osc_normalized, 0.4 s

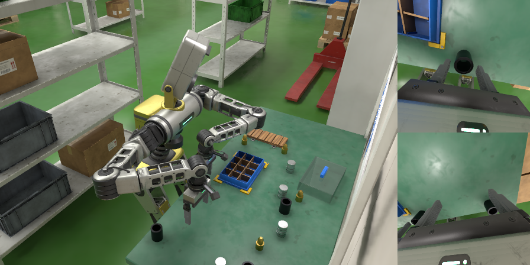R 341 -301 142, 0 0 -100, -3 -100 0, 110. L 237 -55 67, 0 0 -100, -1 -100 0, 61. Base. Camera 758 -1018 1059, -41 71 -57, 86 51 1

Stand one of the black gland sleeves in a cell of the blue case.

[0.000, 0.000, 0.000, 0.000, 0.000, 0.000, -1.00, 0.001, 0.001, -0.085, 0.000, 0.000, 0.000, -0.11, 0.000, 0.000, 0.000]
